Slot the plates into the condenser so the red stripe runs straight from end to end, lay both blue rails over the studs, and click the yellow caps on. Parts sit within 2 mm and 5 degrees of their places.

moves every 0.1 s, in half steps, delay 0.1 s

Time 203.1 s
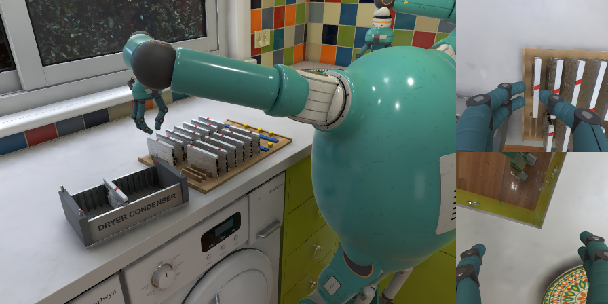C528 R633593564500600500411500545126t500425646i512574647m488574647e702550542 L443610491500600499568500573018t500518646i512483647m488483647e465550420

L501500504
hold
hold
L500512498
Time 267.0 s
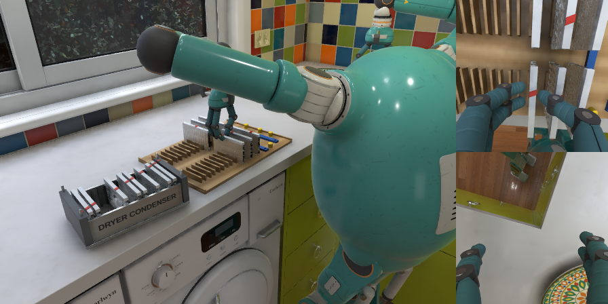C528 R633593564500600500411500545126t500425646i512574647m488574647e702549542 L494620495500600500568500573014t500516645i512484647m488485646e466544429

L500506502t500496500i500505500m500505500
Lt500496500i500505500
Lt500501500i500506500m500505500
Lt500497499i500503499m500502499
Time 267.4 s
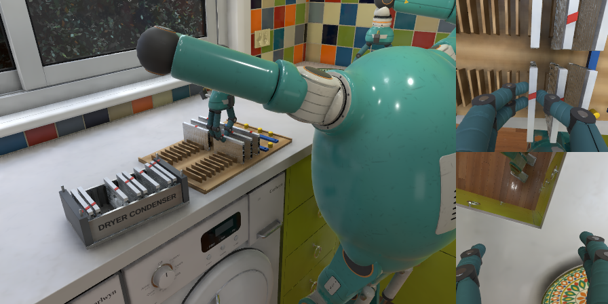C528 R633593564500600500411500545126t500425646i512574647m488574647e702549542 L495621495500600500568500573007t500513646i512489647m488489647e466545429

L500498500t500492496i500505497m500505497
L500486500t500486494i500507496m500507497
L500468500i500508496m500508497
L500442498500498498500
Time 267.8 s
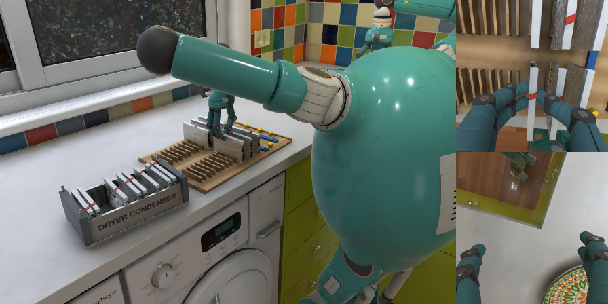C528 R633593564500600500411500545126t500425646i512574647m488574647e702549542 L494619495500600501568500573005t500512645i512490646m488489646e466544429

L497424495498494499500i500509496m500509496e509472479
L486414483500482500500
L472416470500468500500
L460440454500452500500
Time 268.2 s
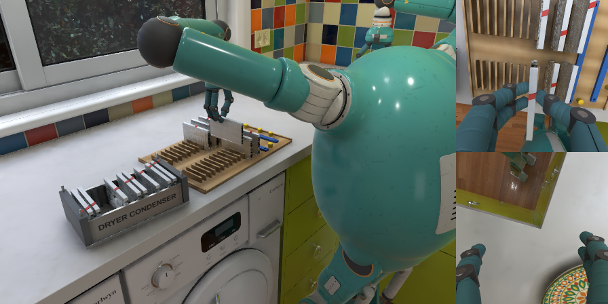C528 R633593564500600500411500545126t500425646i512574647m488574647e702549542 L492603493500600501561499579005t500512645i512490646m488490646e468540424

L452466446498440500500
L449484440498434500500
L446494439500432500500
L446500437500430500500
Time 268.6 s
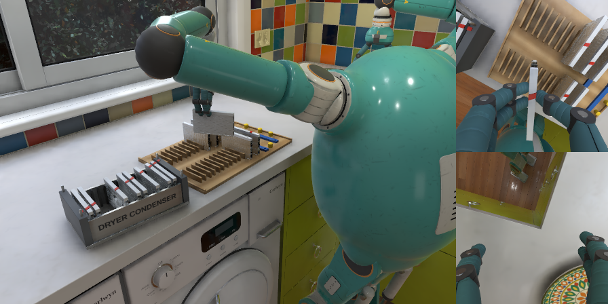C528 R633593564500600500411500545126t500425646i512574647m488574647e702549542 L482596481500600500520500598005t500512645i512490646m488490646e470542410

L446502437498432500500
L448500438498432500500
L446500439500432502500
L446500437500432502500
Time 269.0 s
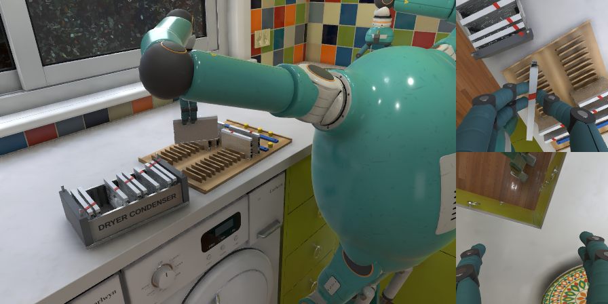C528 R633593564500600500411500545126t500425646i512574647m488574647e702549542 L471596467500600500468500595005t500512645i512490646m488490646e474547395

L446500437500432500500
L446500437500432500500e521522460
L448500438498434500500
L448498438498432500500
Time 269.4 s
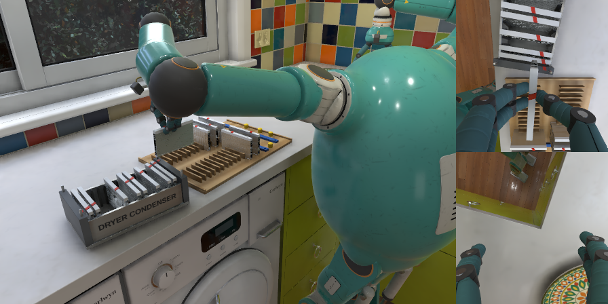C528 R633592564500600500411500545126t500425646i512574647m488574647e702549542 L459596453500600501426500567005t500512645i512490646m488490646e479551384

L446500437498432500500
L446500437500432502500
L446500439500432502500e515512478
L446498439500434500500
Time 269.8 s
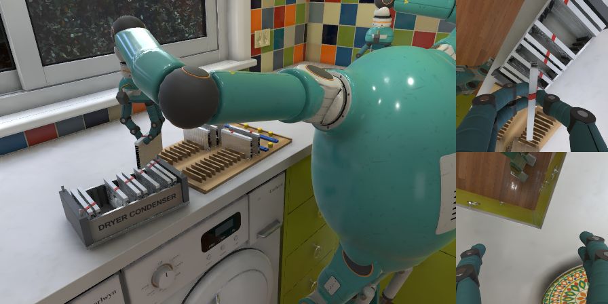C528 R633593564500600500411500545126t500425646i512574647m488574647e702549542 L447596439500600500402500521005t500512645i512490646m488490646e484553378

L446500439500434500500
L448502438498432500500
L449498440499432502500
L454498445500440502500e503504497
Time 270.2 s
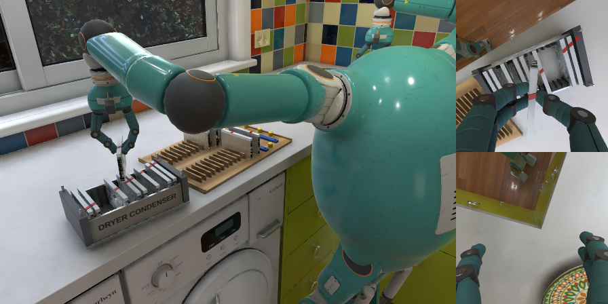C528 R633593564500600500411500545126t500425646i512574647m488574647e702549542 L436596426501600500404501471005t500512645i512490646m488490646e486554375

L460500452500450500500
L471500466498464500500
L483498479499478502500
L492500492500490502500
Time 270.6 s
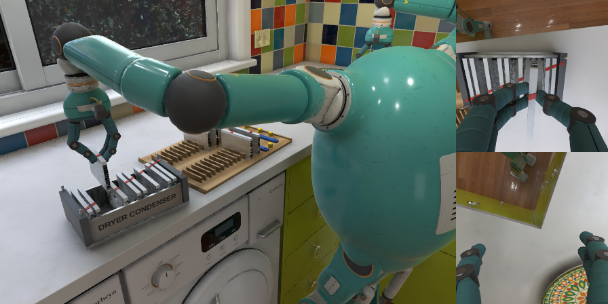C528 R633592564500600500411500545126t500425646i512574647m488574647e702549542 L428596416500600500420500441005t500512645i512490646m488490646e487554375

hold
hold
hold
L505522497506498501500
L509544494513498503500
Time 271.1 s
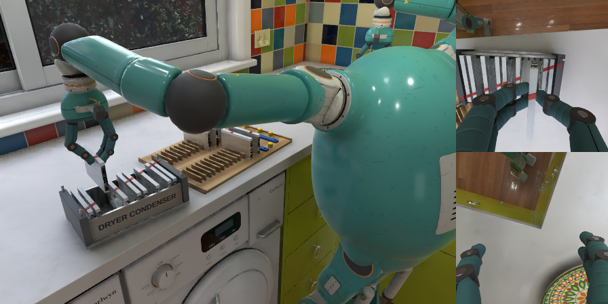C528 R633593564500600500411500545126t500425646i512574647m488574647e702549542 L428596416500600500421500439005t500512645i512490646m488490646e487554374

L506546492511498503500e521520474
L503536495505500503500
L500526500502500501500
L500520500
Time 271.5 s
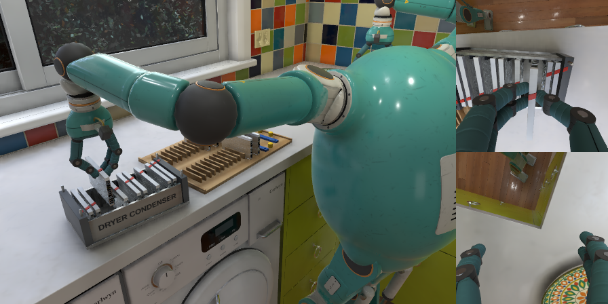C528 R633592564500600500411500545126t500425646i512574647m488574647e702549541 L429605415498600507422502438005t500512645i512490646m488490646e491557370

L503512497
L505508495
L501508498498500499500
L497510503495500495500
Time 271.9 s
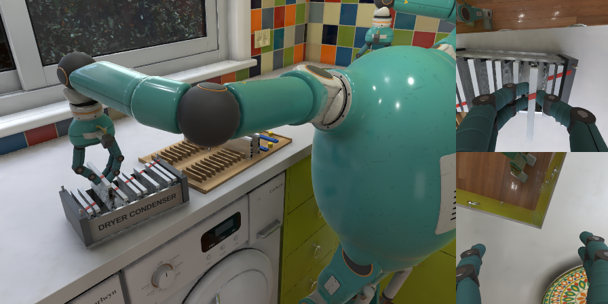C528 R633593564500600500411500545126t500425646i512574647m488574647e702549542 L429608414497600507422503438005t500512645i512490646m488490646e492558369

L496514507492500494500
L496514507490500494500
L497508505
L498502500498500499500
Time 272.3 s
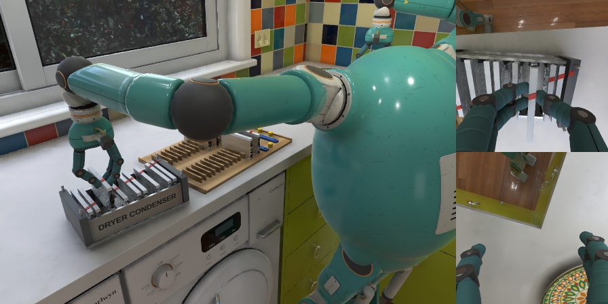C528 R633593564500600500411500545126t500425646i512574647m488574647e702549542 L428611416501600502422502437005t500512645i512490646m488490646e488556372

hold
L500500500
L500502500
L500508500
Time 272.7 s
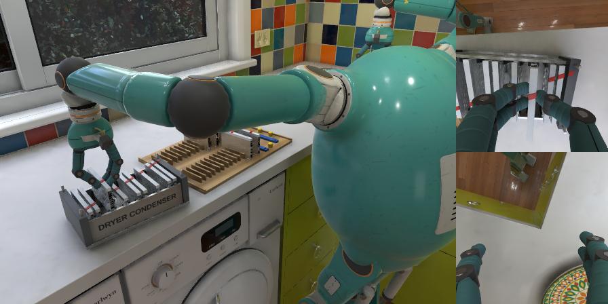C528 R633593564500600500411500545126t500425646i512574647m488574647e702549542 L428611416502600501422502437005t500512645i512490646m488490646e488555373

L500518500
L500526500
L500528500
L500526500e496508501
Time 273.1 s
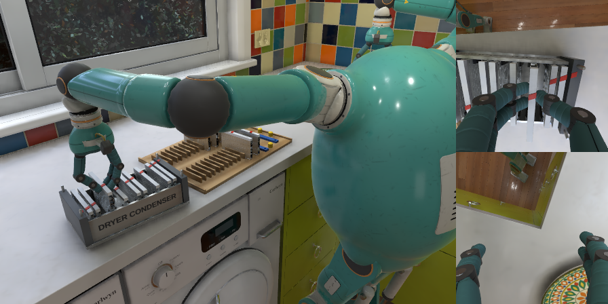C528 R633593564500600500411500545126t500425646i512574647m488574647e702549542 L428615416502600501422502437005t500512645i512490646m488490646e488555373

L500522502t500491496i500506497m500507497
L500516500500500500500t500497499i500502499m500502499
L500510500t500501500i500499500m500499500
Lt500502500i500498500m500498500
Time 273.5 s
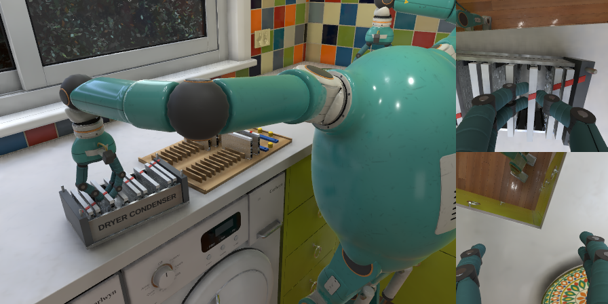C528 R633593564500600500411500545126t500425646i512574647m488574647e702549542 L428620416502600501422502437006t500512645i512489646m488489646e487556373

Lt500503500i500498500m500498500
Li500498500m500498500
hold
L500498500m500498500
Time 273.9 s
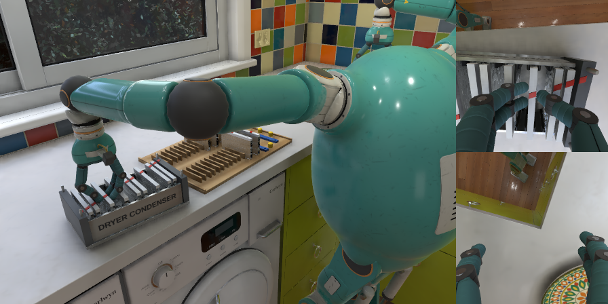C528 R633593564500600500411500545126t500425646i512574647m488574647e702549542 L428620416502600501422502438011t500515645i512487646m488487646e487556373

L500490500
L500478500t500501500i500498500m500497500
L502462501499500502500t500502500i500497500
L506454509
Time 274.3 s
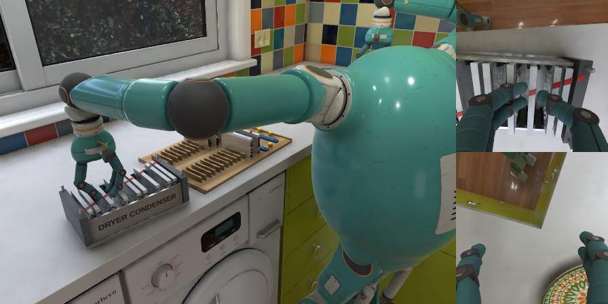C528 R633593564500600500411500545126t500425646i512574647m488574647e702549542 L428618416502600501422502438013t500516645i512486647m488485646e487556373

L515464529499498502500
L525482552m500499500e490500511
L534494574498498500500e484500518
L541498587500496500500
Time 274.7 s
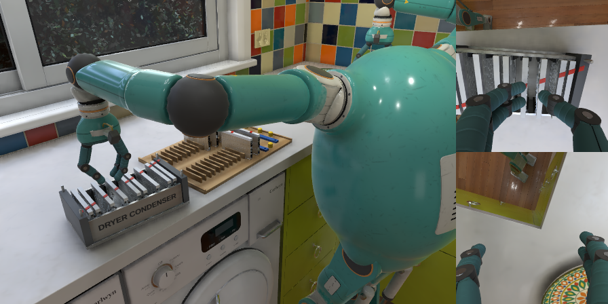C528 R633593564500600500411500545126t500425646i512574647m488574647e702549542 L431610422500600500423500437017t500517645i512483647m488484646e487555374

L547500592
L547500594500496500500
L545500594500496500500
L547500594502496500500t500501500
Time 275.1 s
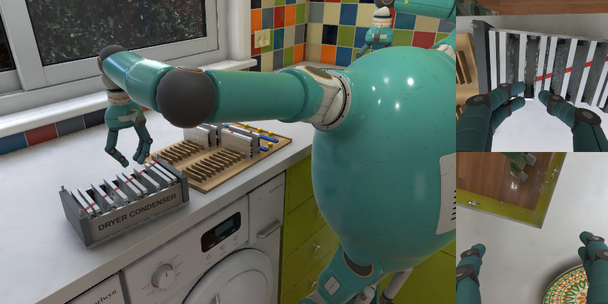C528 R633592564500600500411500545126t500425646i512574647m488574647e702549542 L440610441500600499424499435017t500517645i512483647m488483646e482553380

L547500592501496498500
L547500592502496500500
L545500592500496500500
L545500592500496500500
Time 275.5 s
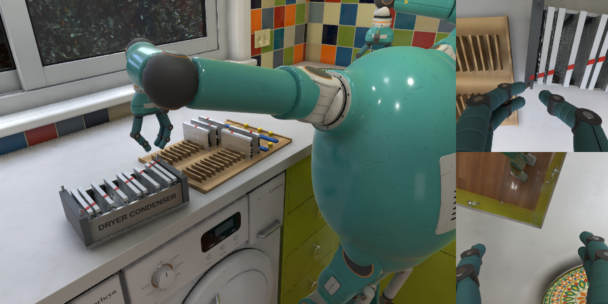C528 R633593564500600500411500545126t500425646i512574647m488574647e702549542 L450610461500600500426500432018t500518645i512483647m488483646e475549392

L545500594502496500500e475478578
L547500592502496500500
L547498594502496500500
L547504592500496498500
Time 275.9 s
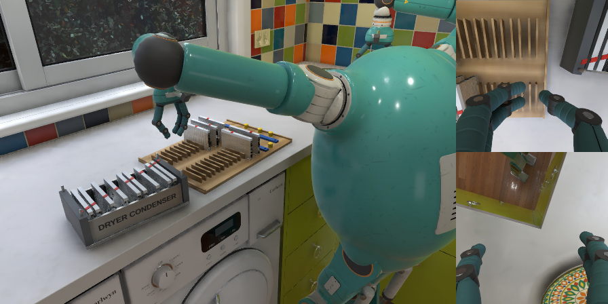C528 R633592564500600500411500545126t500425646i512574647m488574647e702549542 L460610482500600500428500430018t500518645i512483647m488483646e469545409

L545500592500496500500
L544500590502496500500
L540500579502496500500
L532500566e506488568
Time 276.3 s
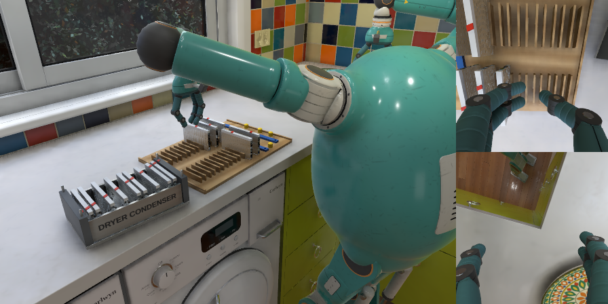C528 R633593564500600500411500545126t500425646i512574647m488574647e702549542 L470610502500600500431500428018t500518645i512483647m488483646e467542429

L523500546
L515498527
L505498513
hold
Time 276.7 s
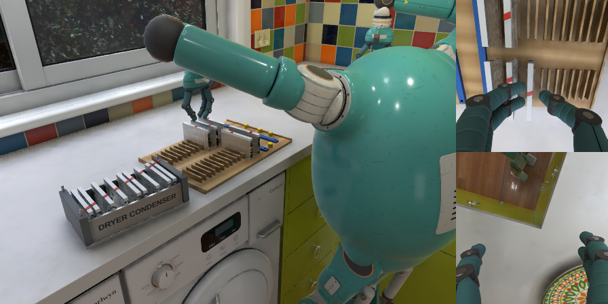C528 R633593564500600500411500545126t500425646i512574647m488574647e702549542 L476610513500600500431500427018t500518645i512483647m488483646e468540440

hold
hold
L500510498500498500500
L500522498
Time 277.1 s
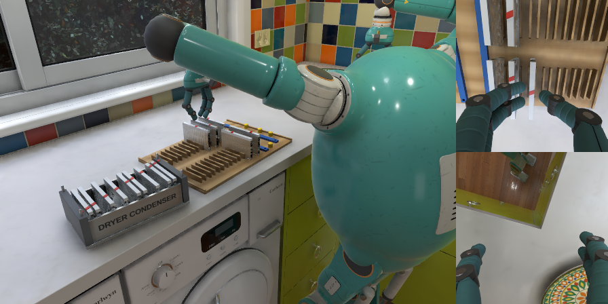C528 R633593564500600500411500545126t500425646i512574647m488574647e702549542 L476610513500600500431500427018t500518645i512483647m488483646e468540440

L500532498
L500536498
L500536498
L500530500t500496500i500504500m500503500
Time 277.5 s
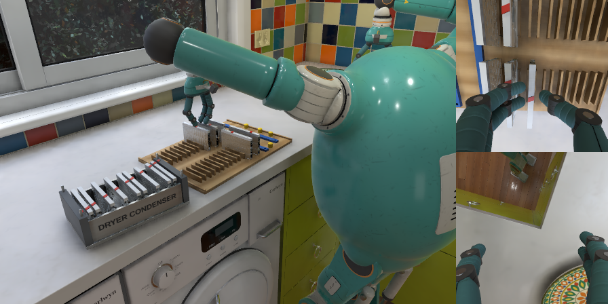C528 R633593564500600500411500545126t500425646i512574647m488574647e702549542 L476616513500600500432500427018t500518645i512483647m488483646e467542441

L500520500i500505500m500504500
L500512502t500496500i500505500
Lt500496500i500505500m500504500
Lt500496500i500505500m500504500
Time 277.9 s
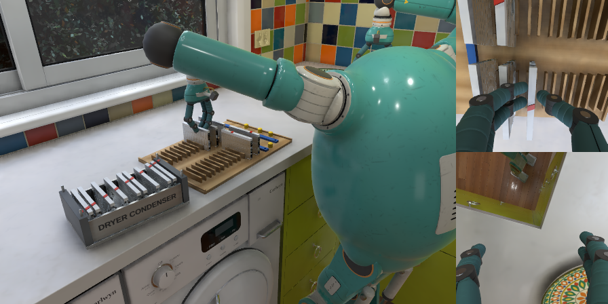C528 R633593564500600500411500545126t500425646i512574647m488574647e702549542 L476621513500600500432500427011t500515645i512487647m488486646e467544442

Lt500498501i500501500m500504501
Lt500501500m500501500
Lt500495498i500505498m500502499
Lt500490495i500509496m500506497
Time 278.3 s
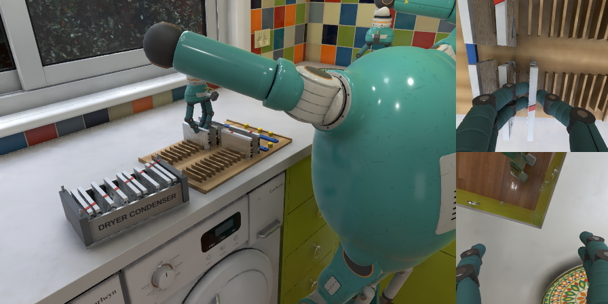C528 R633593564500600500411500545126t500425646i512574647m488574647e702549542 L476621513500600500432500427008t500514646i512488647m488489647e467544442

L500498500t500486494i500511496m500509496
L500486500
L500468500
L500446498
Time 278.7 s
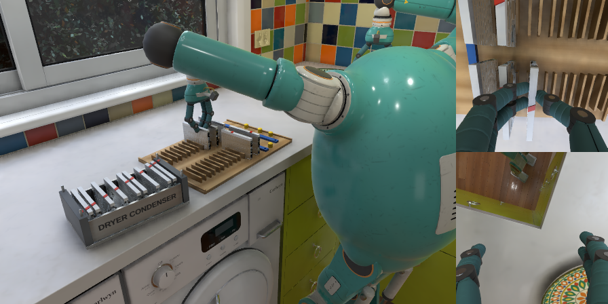C528 R633593564500600500411500545126t500425646i512574647m488574647e702549542 L476620513500600500432500427005t500512645i512490647m488489646e467544442

L498426492
L490416476500502500500
L481418455e506476449
L470438433500504500500
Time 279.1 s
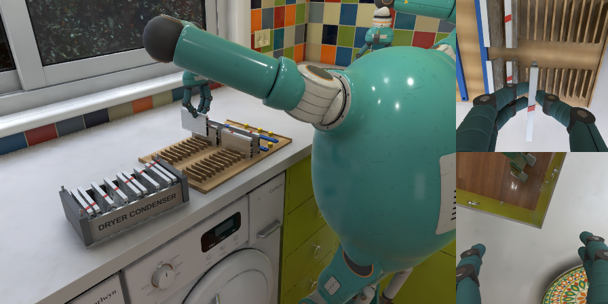C528 R633593564500600500411500545126t500425646i512574647m488574647e702549542 L475605510500600500432500427005t500512645i512490647m488489646e468540437

L463462416498504500500
L459484407498504500500
L459494405500504500500
L458500403500506500500
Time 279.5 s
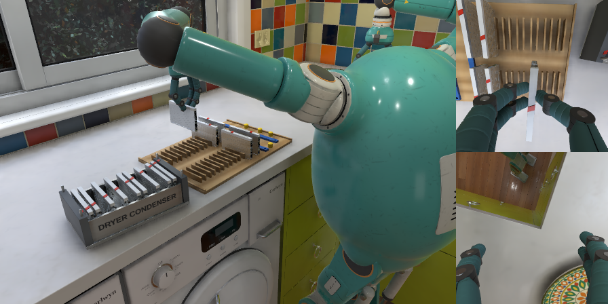C528 R633593564500600500411500545126t500425646i512574647m488574647e702549542 L467596493500600500430500429005t500512645i512490647m488489646e468540419

L458500403498506500500
L458500403498504500500
L459500405498504500500
L456500404498506500500
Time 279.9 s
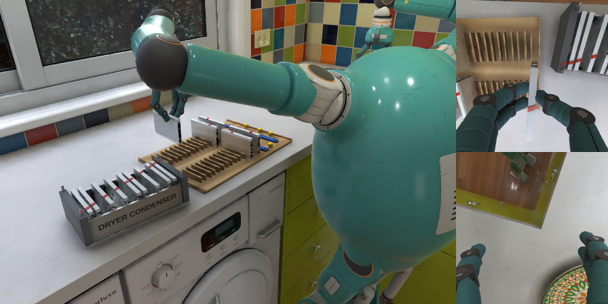C528 R633593564500600500411500545126t500425646i512574647m488574647e702549542 L458596472500600500427500432005t500512645i512490647m488489646e472546400

L456498402500506500500
L459498405500504500500
L459500405498504500500e530530445
L458500403498506500500
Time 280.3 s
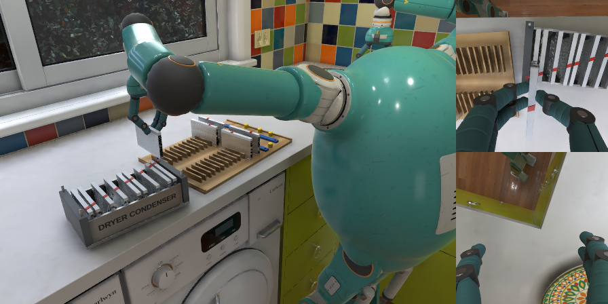C528 R633593564500600500411500545126t500425646i512574647m488574647e702549542 L449596451500600501424501435005t500512645i512490647m488489646e479551384

L459500407
L463502414498504500500
L471500429500504500500e526496473
L478500450e522486482
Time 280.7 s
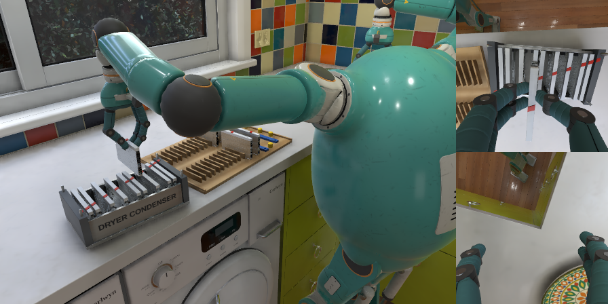C528 R633593564500600500411500545126t500425646i512574647m488574647e702549542 L441596431500600500422500437005t500512645i512490647m488489646e485556375

L487498470e514488490
L495500487498502500500
hold
hold
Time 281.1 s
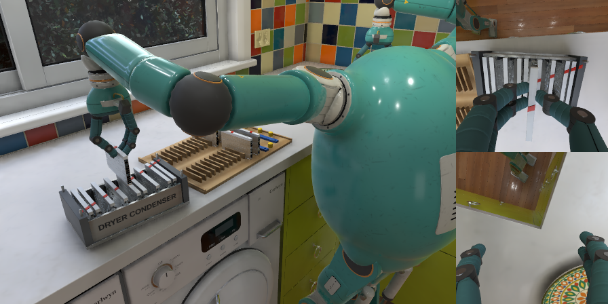C528 R633592564500600500411500545126t500425646i512574647m488574647e702549542 L438596423500600500421500439005t500512645i512490647m488489646e489554372

hold
L502520500509496502500
L503542497515494505500
L502544493512496505500
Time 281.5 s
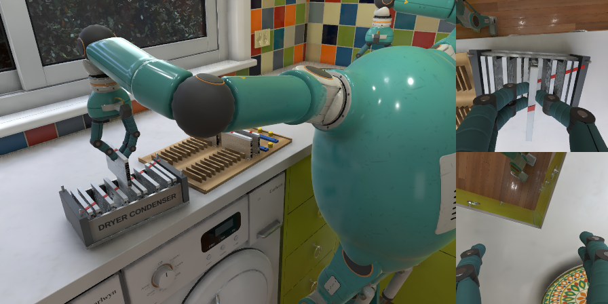C528 R633593564500600500411500545126t500425646i512574647m488574647e702549542 L438599423499600504422502437005t500512645i512490647m488489646e490555371

L503536495507498504500
L502526500
L500518500
L501514498
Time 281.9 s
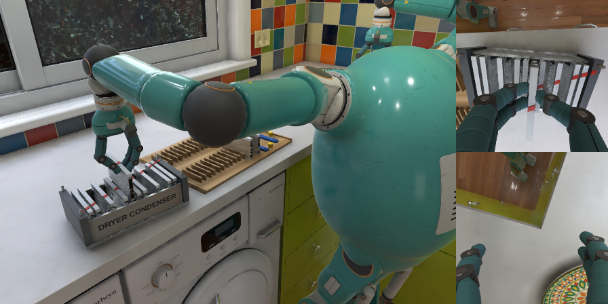C528 R633593564500600500411500545126t500425646i512574647m488574647e702549542 L438606422497600508423503436005t500512645i512490647m488489646e494557368

L503510495
L501508498498500499500e495506503
L497508503495500495500
L494512508492500494500
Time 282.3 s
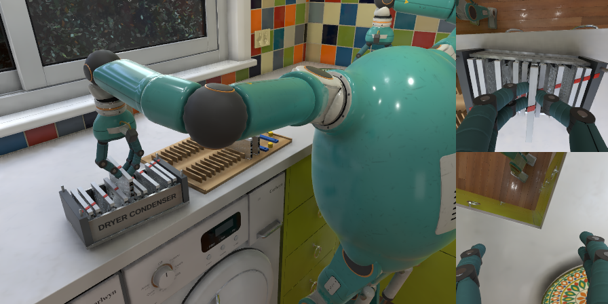C528 R633593564500600500411500545126t500425646i512574647m488574647e702549542 L438609422498600507423503436005t500512645i512490647m488489646e494557367

L494514508490500494500
L497510505493500496500
Lm500510496
hold
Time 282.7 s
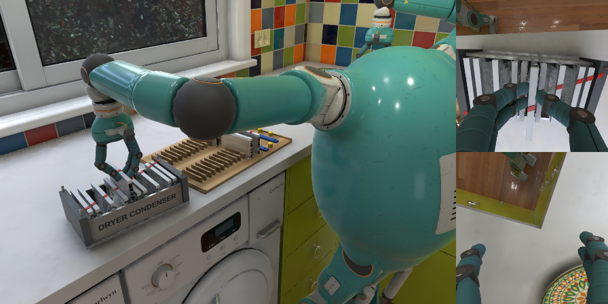C528 R633593564500600500411500545126t500425646i512574647m488574647e702549542 L437611423502600502423503436005t500512645i512490647m488489646e490556371

hold
L500510500
L500520500
L500524500
L500522500t500491497i500508497m500507497
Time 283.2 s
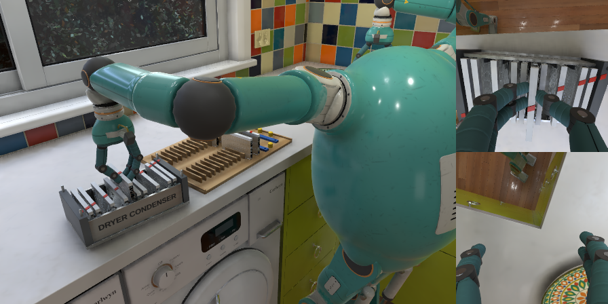C528 R633593564500600500411500545126t500425646i512574647m488574647e702549542 L437613423502600502423503436005t500512645i512490647m488489646e490556371

L500516500t500497499i500503499m500503499
L500510500t500501500i500499500m500499500
Lt500502500i500498500m500498500
L500502500t500503500i500497500m500497500
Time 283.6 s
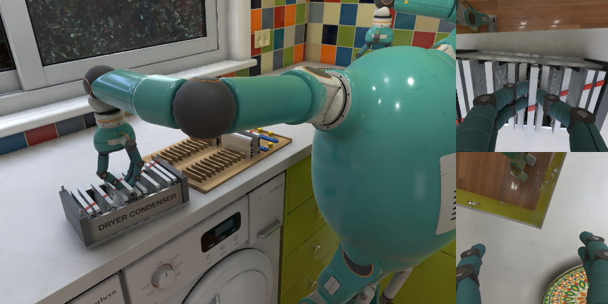C528 R633593564500600500411500545126t500425646i512574647m488574647e702549542 L437617423502600502423502436007t500513646i512489647m488489647e490555371

Li500497500m500497500
Lt500502500m500498500
L500500500t500502500
L500492500
